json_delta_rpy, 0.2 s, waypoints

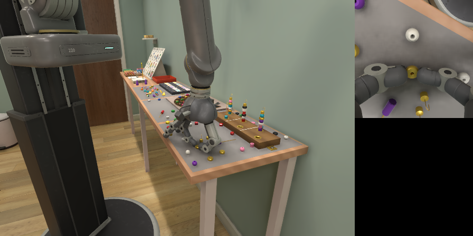R 439 164 805, -5 1 -100, -97 25 5, 11, tips 0 -20 158, 30 120 161, 0 14 160, -30 120 161. Base. Camera 693 -368 1138, -49 79 -36, 86 51 -3

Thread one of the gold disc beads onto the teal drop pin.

{"arm": {"position": {"x": 0.1, "y": 0.0, "z": 0.1}, "grip": 0.00, "thumb": {"thumb_x": 0.0, "thumb_y": 3.3, "thumb_z": -0.7}, "index": {"index_x": 0.0, "index_y": -7.0, "index_z": 5.0}, "middle": {"middle_x": 0.0, "middle_y": -3.8, "middle_z": -1.7}, "ring": {"ring_x": 0.0, "ring_y": -6.0, "ring_z": 5.0}}}
